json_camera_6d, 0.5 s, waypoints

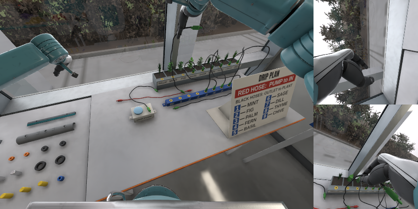R 95 -306 489, -16 45 88, 17 -86 47, 0, tips 15 40 124, 17 49 125, 6 45 63. L -466 -161 539, -71 45 54, 0 77 -64, 18, tips 15 -23 124, 15 -70 126, 7 -43 74. Base. Head 0 50. Camera 556, 0 -64 -77
{"right": {"position": [0.095, -0.306, 0.489], "rotation": [-0.973, -0.223, -0.064, 0.167, -0.864, 0.474], "gripper": 0.000, "thumb": [0.015, 0.040, 0.124], "index": [0.017, 0.049, 0.125], "middle": [0.006, 0.045, 0.063]}, "left": {"position": [-0.466, -0.161, 0.539], "rotation": [0.706, 0.452, 0.545, 0.003, 0.768, -0.640], "gripper": 0.018, "thumb": [0.015, -0.023, 0.124], "index": [0.015, -0.070, 0.126], "middle": [0.007, -0.043, 0.074]}, "base": [0.000, 0.000, 0.000], "head": [0.000, 0.871]}

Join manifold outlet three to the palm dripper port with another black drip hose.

{"right": {"position": [0.093, -0.344, 0.418], "rotation": [-0.999, 0.009, -0.047, -0.029, -0.901, 0.432], "gripper": 0.000, "thumb": [0.016, 0.050, 0.121], "index": [0.019, 0.039, 0.121], "middle": [0.006, 0.045, 0.063]}, "left": {"position": [-0.466, -0.160, 0.539], "rotation": [0.706, 0.452, 0.545, 0.003, 0.768, -0.640], "gripper": 0.019, "thumb": [0.015, -0.022, 0.124], "index": [0.014, -0.070, 0.125], "middle": [0.007, -0.043, 0.074]}, "base": [0.000, 0.000, 0.000], "head": [0.000, 0.871]}
